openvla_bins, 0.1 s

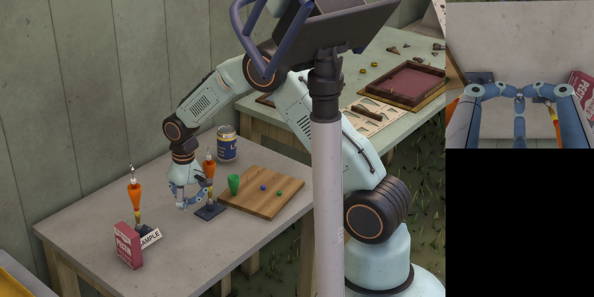R -100 154 1673, 2 85 53, -96 17 -23, 9, tips 0 -13 132, 11 6 132, -10 5 132. Base. Camera 1119, -2 -85 -52

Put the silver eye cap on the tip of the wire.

129 123 127 128 141 136 0 128 128 128 128 128 128 128 128 128 128 128 128
